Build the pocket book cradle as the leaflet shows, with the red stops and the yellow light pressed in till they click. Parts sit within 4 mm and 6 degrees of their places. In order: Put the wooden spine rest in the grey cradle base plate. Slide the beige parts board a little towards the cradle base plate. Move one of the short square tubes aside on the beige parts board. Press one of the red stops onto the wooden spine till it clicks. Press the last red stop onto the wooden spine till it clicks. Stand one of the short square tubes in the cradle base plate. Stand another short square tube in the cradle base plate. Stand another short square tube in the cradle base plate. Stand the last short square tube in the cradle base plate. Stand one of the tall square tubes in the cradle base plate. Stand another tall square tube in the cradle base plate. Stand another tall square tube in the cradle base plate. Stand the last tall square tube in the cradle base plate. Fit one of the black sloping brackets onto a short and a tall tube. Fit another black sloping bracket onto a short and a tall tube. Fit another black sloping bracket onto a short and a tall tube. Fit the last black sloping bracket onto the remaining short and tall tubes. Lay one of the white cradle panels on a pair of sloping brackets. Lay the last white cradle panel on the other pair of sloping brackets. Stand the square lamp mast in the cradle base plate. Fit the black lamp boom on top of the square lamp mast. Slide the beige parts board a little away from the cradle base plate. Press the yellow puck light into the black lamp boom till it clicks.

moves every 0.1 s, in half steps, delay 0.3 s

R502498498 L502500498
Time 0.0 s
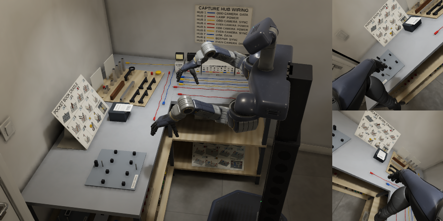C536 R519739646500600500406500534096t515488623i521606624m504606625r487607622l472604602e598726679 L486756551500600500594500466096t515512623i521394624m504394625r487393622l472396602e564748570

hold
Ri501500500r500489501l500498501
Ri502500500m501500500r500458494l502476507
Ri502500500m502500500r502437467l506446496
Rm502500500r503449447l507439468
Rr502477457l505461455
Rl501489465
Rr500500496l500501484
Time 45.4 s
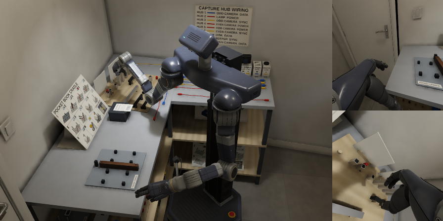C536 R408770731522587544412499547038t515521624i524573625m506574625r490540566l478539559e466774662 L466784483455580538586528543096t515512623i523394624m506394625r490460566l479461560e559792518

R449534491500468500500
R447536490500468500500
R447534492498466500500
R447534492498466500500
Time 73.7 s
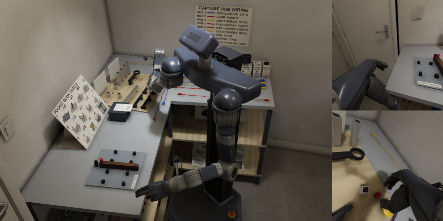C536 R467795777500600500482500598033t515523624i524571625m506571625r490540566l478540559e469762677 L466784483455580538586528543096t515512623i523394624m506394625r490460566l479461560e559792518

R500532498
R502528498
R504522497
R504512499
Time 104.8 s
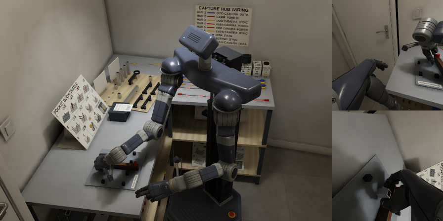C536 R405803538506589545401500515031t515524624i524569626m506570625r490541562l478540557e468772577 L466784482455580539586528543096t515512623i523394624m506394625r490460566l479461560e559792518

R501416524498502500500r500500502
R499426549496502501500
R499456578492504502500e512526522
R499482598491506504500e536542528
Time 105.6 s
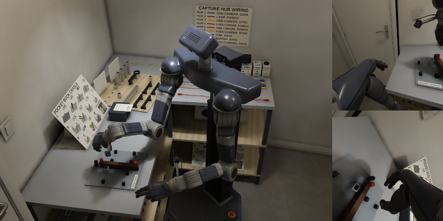C536 R405779553506592539402499518038t515520624i524573626m506574625r490541565l479539559e469774579 L466784482455580539586528543096t515512623i523394624m506394625r490460566l479461560e559792518

R497496609491506504500
R499498608491506504500
R499498608489506504500
R498496606488506502500
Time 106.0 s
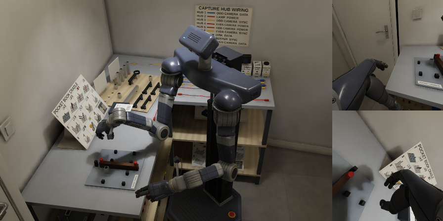C536 R404778576504595531402498522038t515520624i524573626m506574625r490541565l479539559e476782586 L466784482455580539586528543096t515512623i523394624m506394625r490460566l479461560e559792518

R498496606490506502500
R499496608491504504500
R499496608489504504500
R501496608489506504500
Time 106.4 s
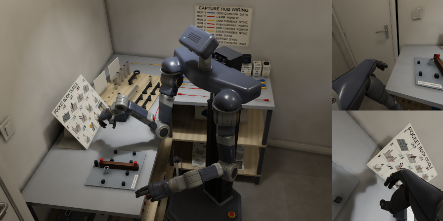C536 R404778599503598522404497526038t515520624i524573626m506574625r490541565l479539559e476786595 L466784482455580539586528543096t515512623i523394624m506394625r490460566l479461560e559792518

R500496606489506504500
R498496606489506504500
R499496608489506504500
R501498608489506504500
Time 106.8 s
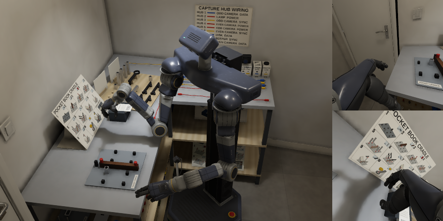C536 R404777622501599514405497530038t515520624i524573626m506574625r490541565l479539559e474787601 L466784483455580539586528543096t515512623i523394624m506394625r490460566l479461560e559792518

R500498606489506504500
R499496602491506504500
R499496590493504503500
R501498569493504503500
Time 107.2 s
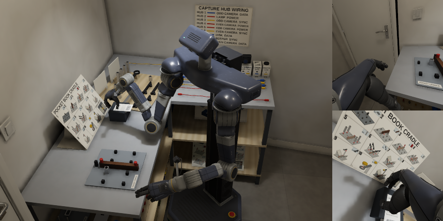C536 R404777645499600505406497534038t515520624i524573626m506574625r490541565l479539559e465785605 L466784483455580539586528543096t515512623i523394624m506394625r490460566l479461560e559792518

R501498538
R502498512
hold
hold
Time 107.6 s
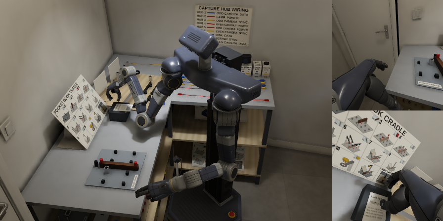C536 R403776664497600497407498538038t515520624i524573626m506574625r490541565l479539559e455780612 L466784483455580538586528543096t515512623i523394624m506394625r490460566l479461560e559792518

hold
hold
R502500500
R504500499e498498492
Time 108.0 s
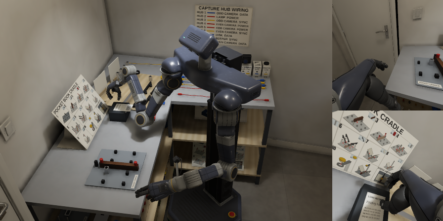C536 R403776665496600497408498538038t515520624i524573626m506574625r490541565l479539559e454780613 L466784483455580538586528543096t515512623i523394624m506394625r490460566l479461560e559792518

hold
hold
hold
hold
R500498502
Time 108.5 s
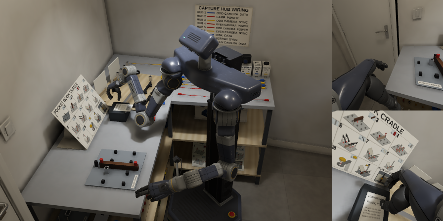C536 R403776665496600497408497538038t515520624i524573626m506574625r490541565l479539559e454780612 L466784483455580538586528543096t515512623i523394624m506394625r490460566l479461560e559792518

R495498507
R487498517498498502500e495500517
R480498524499498504500e496500529
R476498533499498504500e493498538
R472496542497498507500e490496545
R471498552497498507500e492496554
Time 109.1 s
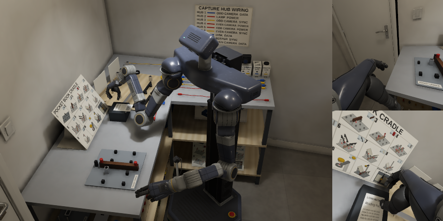C536 R402776667496600497407497538038t515520624i524573626m506574625r490541565l479539559e453779614 L466784482455580538586528543096t515512623i523394624m506394625r490460566l479461560e559792518

R475502560495498505500e496496562
R478504565495500505500e500494565
R485506572495500505500e505494568
R492510577493502503500e512494571
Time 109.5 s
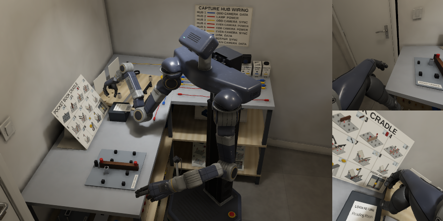C536 R396776676492600495407495536038t515520624i524573626m506574625r490541565l479539559e451779623 L466784483455580539586528543096t515512623i523394624m506394625r490460566l479461560e559792518

R503512579493504503500e518494572
R511516579493506503500e525494568
R519520578490506502500e531494565
R526522572490508500500e532494559
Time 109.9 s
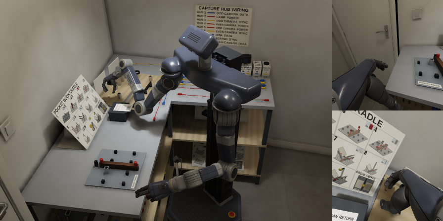C536 R392778691490599490407495536038t515520624i524573626m506574625r490541565l479539559e452777639 L466784483455580539586528543096t515512623i523394624m506394625r490460566l479461560e559792518

R531522565490508500500e532494551
R533520557492508502500e533496543
R531518547494508501500e529496533
R527514535494508499500e523498524
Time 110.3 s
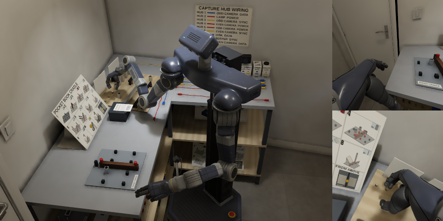C536 R395782708489598483409497541038t515520624i524573626m506574625r490541565l479539559e458775653 L466784483455580538586528543096t515512623i523394624m506394625r490460566l479461560e559792518

R521508524e516498517
R513504514498502500500e508500509
Re503500504
hold
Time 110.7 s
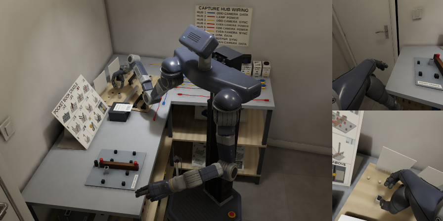C536 R401787718488597478411500546038t515520624i524573626m506574625r490541565l479539559e464774661 L466784483455580538586528543096t515512623i523394624m506394625r490460566l479461560e559792518

hold
hold
hold
hold
hold
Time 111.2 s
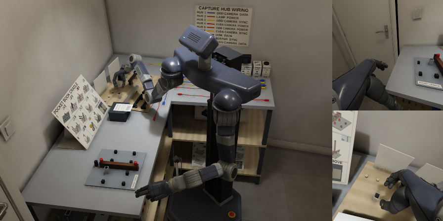C536 R403787720488597477412500547038t515520624i524573626m506574625r490541565l479539559e465774662 L466784483455580538586528543096t515512623i523394624m506394625r490460566l479461560e559792518

hold
R501512496
R500522492
R501516494
R502504498
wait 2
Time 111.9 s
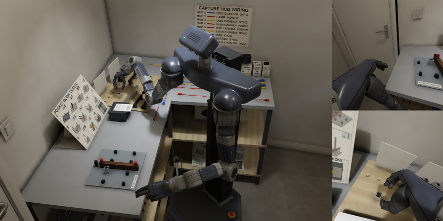C536 R402791719488597477412500547038t515520624i524573626m506574625r490541565l479539559e466775661 L466784483455580538586528543096t515512623i523394624m506394625r490460566l479461560e559792518

R501518496
R498536490
R496538491500502502500
R498530492
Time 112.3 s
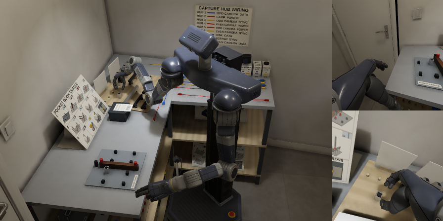C536 R402791719488597477412500547038t515520624i524573626m506574625r490541565l479539559e466776661 L466784483455580538586528543096t515512623i523394624m506394625r490460566l479461560e559792518

R500526492
R501522494
R499512496
hold
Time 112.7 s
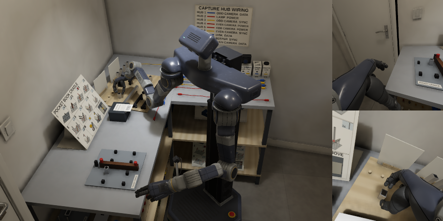C536 R401799717487597477412499548038t515520624i524573626m506574625r490541565l479539559e468779657 L466784483455580538586528543096t515512623i523394624m506394625r490460566l479461560e559792518

hold
Rt500504500i500495500m500496500
Rt500512500i500487500m500489500
Ri500487500m500489500
Rt500511500i500493499m500489500
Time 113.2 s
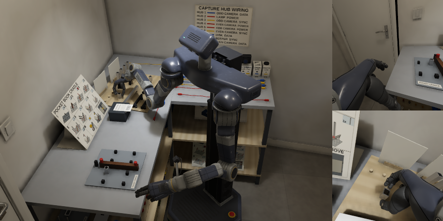C536 R401802716487597477412499548038t515520624i524573626m506574625r490541565l479539559e468780656 L466784483455580538586528543096t515512623i523394624m506394625r490460566l479461560e559792518

Rt500503500i500495499m500495500
Rt501502499m500499499
Rt501509497i499494499m500497498r500500499l500500499
Rt502516495i498492498m499495497r500500497l500500497
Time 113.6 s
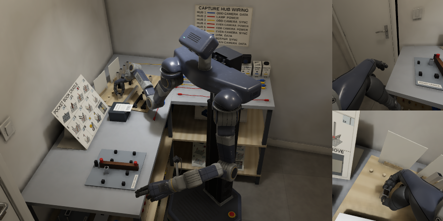C536 R401802716487597477412499548017t515530625i524562626m506563625r490541565l479539559e468780656 L466784483455580538586528543096t515512623i523394624m506394625r490460566l479461560e559792518

R504496499t502517494i498492497m499494497
R504486499t502517495i498490497m499492497r500500497
R502474500r500500497l501501498
R502464500i499489497l501501498
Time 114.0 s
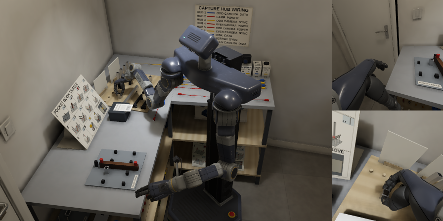C536 R401802716487597477412499548016t515530624i524561626m507562625r490541565l479540559e468780656 L466784483455580538586528543096t515512623i523394624m506394625r490460566l479461560e559792518

R502462500r500501497l501501498
R502474500l500500498
hold
Rr500501497l500500498
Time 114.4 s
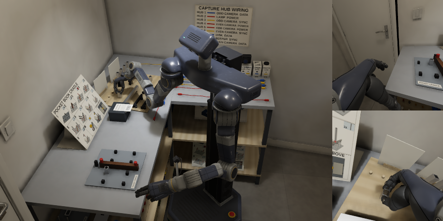C536 R401797716487597478412499548015t515531624i524560626m506561625r490541561l479540555e467779657 L466784483455580538586528543096t515512623i523394624m506394625r490460566l479461560e559792518

hold
R502492500
R502462500r500501499l500501499
R502434491
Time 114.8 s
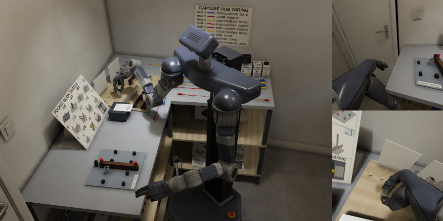C536 R401794716487597477412500548015t515531624i524560626m506561625r490542558l478540553e467778658 L466784483455580538586528543096t515512623i523394624m506394625r490460566l479461560e559792518

R505432460500498500500
R509444429498496500500
R508462407498494500500
R509474398
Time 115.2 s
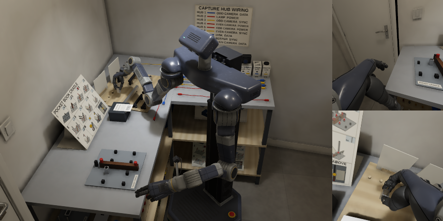C536 R401787715487597478412499548015t515531624i524560626m506561625r490543556l478541551e465776659 L466784483455580538586528543096t515512623i523394624m506394625r490460566l479461560e559792518

R508480395500494500500
R508480395498494500500
R508480395498494500500
R508480395498494500500
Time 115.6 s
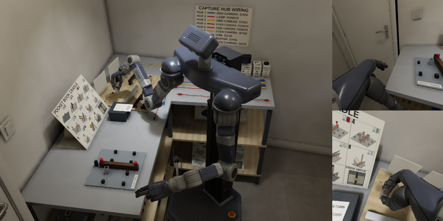C536 R402778697487597477411499545015t515531624i524560626m506561625r490543556l478542551e465780653 L466784483455580538586528543096t515512623i523394624m506394625r490460566l479461560e559792518

R508482395498494500500e516516468
R508486395498494500500
R510490394
R510494394500494500500
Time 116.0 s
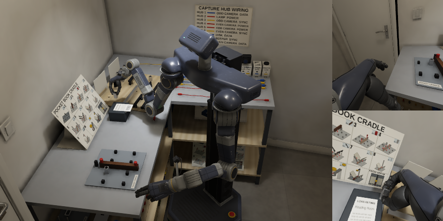C536 R403774674487596477409498542015t515531624i524560626m506561625r490543556l478542551e467785644 L466784483455580538586528543096t515512623i523394624m506394625r490460566l479461560e559792518

R508496395500494502500
R506498395498494500500
R508502395498494500500
R508508396498494500500
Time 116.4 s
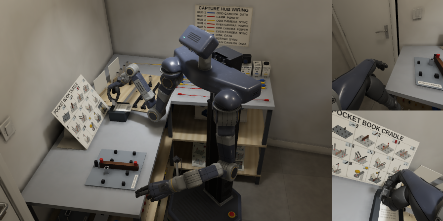C536 R404772651488596476408498539015t515531624i524560626m506561625r490543556l478542551e471788636 L466784483455580538586528543096t515512623i523394624m506394625r490460566l479461560e559792518

R508512396
R507514397500496502500
R508518396500494502500
R508522396498494500500
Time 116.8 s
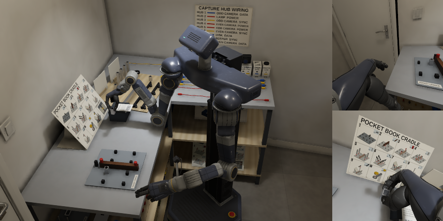C536 R405773628488596475406498535015t515531624i524560626m506561625r490543556l478542551e475790629 L466784483455580538586528543096t515512623i523394624m506394625r490460566l479461560e559792518

R507524399498494500500
R507526399500494502500
R507528401500494502500
R507528401e491500494
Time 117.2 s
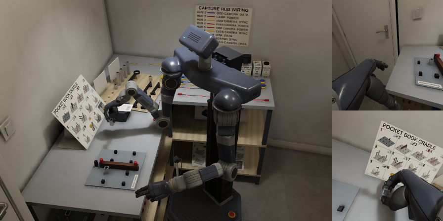C536 R406777605488596475405497532015t515531624i524560626m506561625r490543556l478542551e479792625 L466784482455580538586528543096t515512623i523394624m506394625r490460566l479461560e559792518

R507528401498496500500
R507528401498494500500i497490496m500494498
R508528405
R506530417500496502500
